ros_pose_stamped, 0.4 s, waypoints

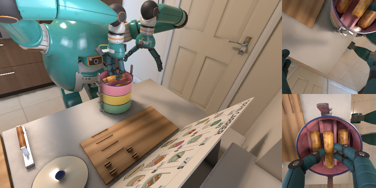R 378 -7 965, 3 0 -100, -100 0 -3, 16, tips 0 -17 145, 12 17 146, -12 17 146. L 379 143 985, 1 -1 -100, -87 -49 0, 126, tips 0 91 135, 12 -90 136, -12 -91 136. Camera 862 -325 1283, -58 58 -57, 64 76 12
right_pose: {position: {x: 0.3783, y: -0.0072, z: 0.9650}, orientation: {x: -0.707, y: 0.707, z: -0.010, w: 0.012}}
right_gripper: {position: 0.0165}
right_thumb: {thumb_x: 0.0000, thumb_y: -0.0165, thumb_z: 0.1451}
right_index: {index_x: 0.0115, index_y: 0.0170, index_z: 0.1462}
right_middle: {middle_x: -0.0115, middle_y: 0.0171, middle_z: 0.1462}
left_pose: {position: {x: 0.3787, y: 0.1431, z: 0.9846}, orientation: {x: 0.864, y: -0.503, z: 0.006, w: 0.001}}
left_gripper: {position: 0.1261}
left_thumb: {thumb_x: 0.0000, thumb_y: 0.0914, thumb_z: 0.1345}
left_index: {index_x: 0.0115, index_y: -0.0901, index_z: 0.1362}
left_middle: {middle_x: -0.0115, middle_y: -0.0910, middle_z: 0.1361}

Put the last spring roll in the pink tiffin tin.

right_pose: {position: {x: 0.3780, y: -0.0071, z: 0.9452}, orientation: {x: -0.707, y: 0.707, z: -0.007, w: 0.013}}
right_gripper: {position: 0.0015}
right_thumb: {thumb_x: 0.0000, thumb_y: -0.0092, thumb_z: 0.1425}
right_index: {index_x: 0.0115, index_y: 0.0121, index_z: 0.1440}
right_middle: {middle_x: -0.0115, middle_y: 0.0121, middle_z: 0.1440}
left_pose: {position: {x: 0.3786, y: 0.1426, z: 0.9846}, orientation: {x: 0.864, y: -0.503, z: 0.006, w: 0.001}}
left_thumb: {thumb_x: 0.0000, thumb_y: 0.0915, thumb_z: 0.1345}
left_index: {index_x: 0.0115, index_y: -0.0907, index_z: 0.1357}
left_middle: {middle_x: -0.0115, middle_y: -0.0905, middle_z: 0.1357}
